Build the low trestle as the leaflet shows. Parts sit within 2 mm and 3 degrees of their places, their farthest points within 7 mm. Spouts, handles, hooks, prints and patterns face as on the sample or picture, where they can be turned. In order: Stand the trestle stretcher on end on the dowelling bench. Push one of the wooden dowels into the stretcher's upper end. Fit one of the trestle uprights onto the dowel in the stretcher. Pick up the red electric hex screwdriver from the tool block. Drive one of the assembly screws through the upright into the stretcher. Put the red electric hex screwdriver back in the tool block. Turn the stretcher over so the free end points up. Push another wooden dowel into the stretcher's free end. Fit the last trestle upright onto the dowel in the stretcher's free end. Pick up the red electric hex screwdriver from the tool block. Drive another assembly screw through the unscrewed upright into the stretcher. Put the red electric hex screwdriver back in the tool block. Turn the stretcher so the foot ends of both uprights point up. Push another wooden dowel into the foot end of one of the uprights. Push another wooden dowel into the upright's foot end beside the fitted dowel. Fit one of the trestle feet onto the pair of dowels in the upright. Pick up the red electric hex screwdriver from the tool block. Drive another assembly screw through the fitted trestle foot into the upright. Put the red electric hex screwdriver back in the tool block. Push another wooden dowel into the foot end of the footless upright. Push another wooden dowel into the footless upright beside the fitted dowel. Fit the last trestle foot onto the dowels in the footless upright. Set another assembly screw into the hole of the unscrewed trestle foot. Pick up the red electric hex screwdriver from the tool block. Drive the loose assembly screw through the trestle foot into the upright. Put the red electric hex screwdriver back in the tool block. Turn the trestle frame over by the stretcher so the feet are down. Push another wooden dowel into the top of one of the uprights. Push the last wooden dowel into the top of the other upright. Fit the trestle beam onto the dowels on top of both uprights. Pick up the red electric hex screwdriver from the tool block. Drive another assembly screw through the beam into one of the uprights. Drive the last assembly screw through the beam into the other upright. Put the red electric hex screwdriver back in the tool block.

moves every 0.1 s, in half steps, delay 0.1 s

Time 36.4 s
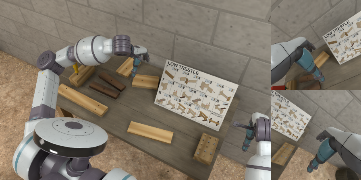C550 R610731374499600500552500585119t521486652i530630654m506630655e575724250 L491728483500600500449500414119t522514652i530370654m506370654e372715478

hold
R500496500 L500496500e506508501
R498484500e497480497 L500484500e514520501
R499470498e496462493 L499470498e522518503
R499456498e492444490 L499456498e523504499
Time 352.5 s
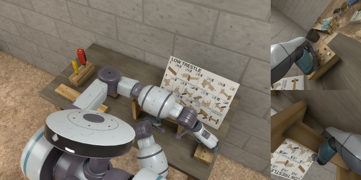C550 R523781450544484589506599515024t522528650i530581651m507566651e524819310 L579793393522596516420508559000t524454632i528430635m509446587e450727455

Lm500500497
Lt500498499m500499498
L500498500
L500488500
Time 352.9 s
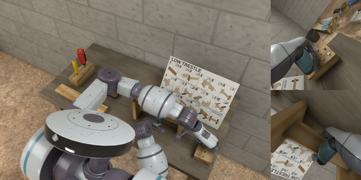C550 R523781450543484589506599515024t522528650i530580651m507566651e524819310 L579793393522596516420508559000t524454633i528430635m509445583e450727455

L500478500m500500501
L500472500e503476503
L500474500m500500502
L500484500
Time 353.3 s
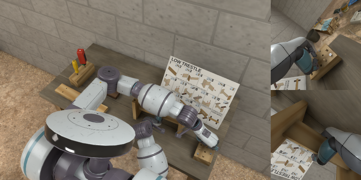C550 R523781450543484589506599515024t522528650i530580651m507566651e524818310 L579789393522596516420508559000t524454633i528430635m509445584e450723456

hold
hold
L500482502
L493460504500498500500
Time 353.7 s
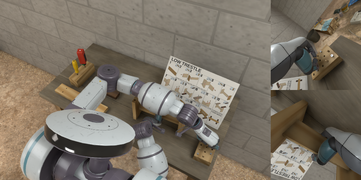C550 R523781450543484589506599515024t522528650i530580651m507566651e524818310 L579786393522596516420508559000t524454633i528430635m509445585e450722456

L476440515500490500500
L459428525500482500500e458460521
L447422533500476500500e447456522
L442424535500474500500e443458521
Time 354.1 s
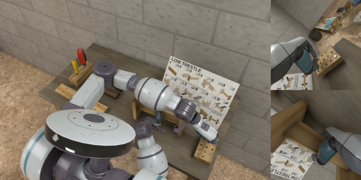C550 R523781450543484589506599515024t522528650i530580651m507566651e524818310 L573773397520596518414508551000t524454633i528430635m509445585e441715460

L442426537500474500500e442458519
L439430539500474502500t501498499i500503499m500500499
L434434542500474502500t501497499m500500498
L429444547501472502500m500500497
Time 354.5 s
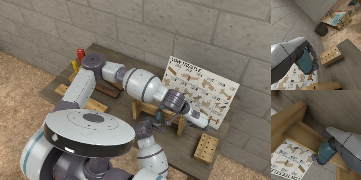C550 R523781450543484589506599515024t522528650i530580651m507566651e524818310 L560758405517596521406509533000t524454633i527430635m509445585e428707464

Rt504543485i500486497m500491496 L422456549501472502500m500500497e423468512
L420468551500472502500e415474511
L417478554500472500500e412484506
L415490556501474502500e413492502
